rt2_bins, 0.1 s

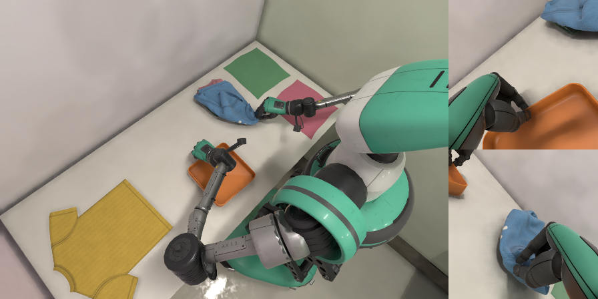R 417 -184 40, 39 16 -91, 78 47 41, 0, tips 15 35 124, 17 50 125, 6 45 63, -10 43 56, -22 42 51. L 439 119 35, 6 -8 -100, -100 6 -6, 0, tips 15 -44 124, 16 -56 125, 6 -45 63, -10 -42 56, -22 -42 51. Base. Camera 126 471 992, 26 -39 -88, -71 -69 10

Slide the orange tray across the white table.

0 128 128 128 128 128 128 255 128 128 128 128 128 128 128 128 128 128 128 128 128 128 128 137 132 128 129 128 129 255 128 128 128 128 128 128 128 128 128 128 128 128 128 128 128 128 128 128
